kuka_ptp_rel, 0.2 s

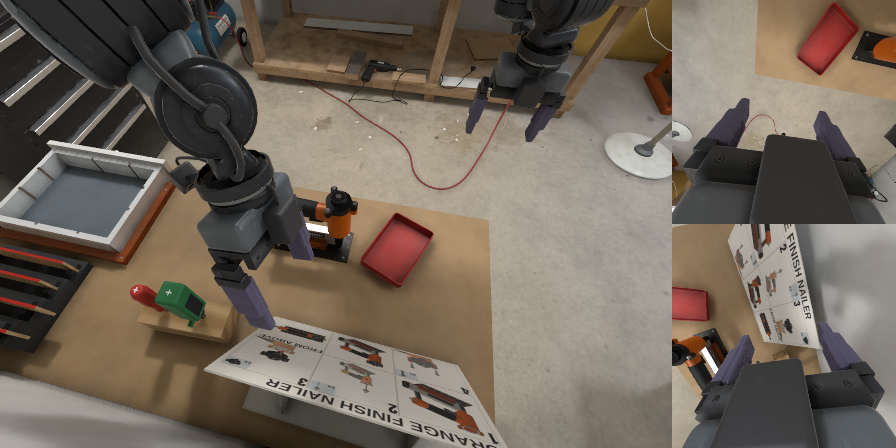R joints 69 8 -87 64 -56 -22 51, 598 43 1194, 29 25 -92, 95 -13 27, 94. L joints -35 -4 11 134 20 -100 -31, 218 326 1151, 0 0 -100, 0 -100 0, 94. Torso joints 786. Base. Camera 717 141 1544, -51 -13 -85, -22 98 -2

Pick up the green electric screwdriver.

R: PTP_REL {A1 6.37, A2 2.89, A3 -9.06, A4 -0.30, A5 -2.60, A6 10.05, A7 -1.99}
